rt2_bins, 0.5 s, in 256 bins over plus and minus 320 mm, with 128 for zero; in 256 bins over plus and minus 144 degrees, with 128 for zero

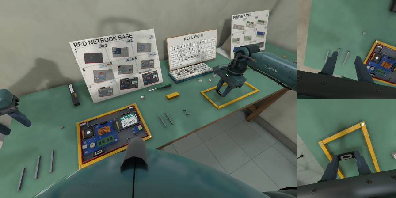R 512 -422 873, 0 1 -100, 99 15 1, 39. L 323 390 972, 0 0 -100, 44 -90 0, 43. Base. Head -5 48. Camera 108 -7 1301, 67 -6 -74, -9 -100 0

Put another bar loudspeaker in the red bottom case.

0 108 176 131 128 128 151 178 128 128 128 128 128 128 155 128 128 128 128 128
